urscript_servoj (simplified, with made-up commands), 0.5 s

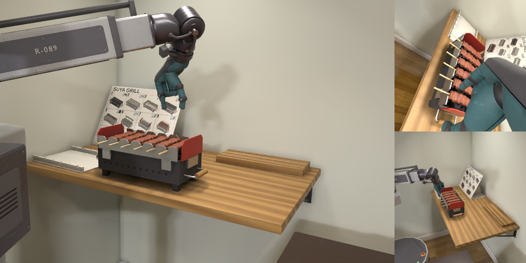R joints 67 103 60 31 -105 -112, 328 -438 288, 5 -23 -97, 65 75 -14, 35, tips 15 10 122, 15 84 123, 6 36 87, -9 32 78, -18 32 71. Torso joints 682. Base. Camera -700 -584 427, 98 7 -20, 8 -100 3
servoj([1.1648, 1.7893, 0.060, 0.5454, -1.8366, -1.9622])
rq_move(159)
set_thumb([0.015, 0.010, 0.122])
set_index([0.015, 0.084, 0.123])
set_middle([0.006, 0.036, 0.087])
set_ring([-0.009, 0.032, 0.078])
set_little([-0.018, 0.032, 0.071])
set_torso([0.682])
set_base([0.000, 0.000, 0.0000])

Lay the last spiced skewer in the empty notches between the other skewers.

halt
